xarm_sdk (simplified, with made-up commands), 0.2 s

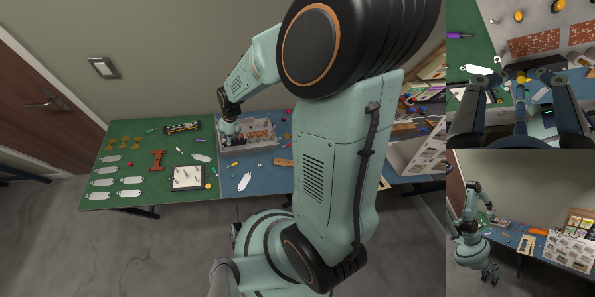R 422 142 125, -1 -1 -100, -61 -79 1, 26, tips 0 -22 147, 19 10 147, -18 10 146. Base. Head -5 60. Camera 35 204 713, 50 -4 -87, -9 -100 0
arm.set_servo_cartesian([421.8, 142.3, 125.3, 179.4, 0.1, -37.5])
arm.set_gripper_position(158)
arm.move_thumb(0.0, -21.9, 146.8)
arm.move_index(18.8, 10.4, 146.8)
arm.move_middle(-17.6, 10.0, 146.2)
base.move(0.0, 0.0, 0.0)
head.move(-5.0, 60.1)

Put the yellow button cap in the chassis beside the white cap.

arm.set_servo_cartesian([422.7, 141.2, 126.8, 179.3, 0.1, -37.5])
arm.set_gripper_position(156)
arm.move_thumb(0.0, -22.1, 147.0)
arm.move_index(18.9, 10.4, 146.0)
arm.move_middle(-18.2, 10.2, 146.2)
head.move(-5.2, 59.9)
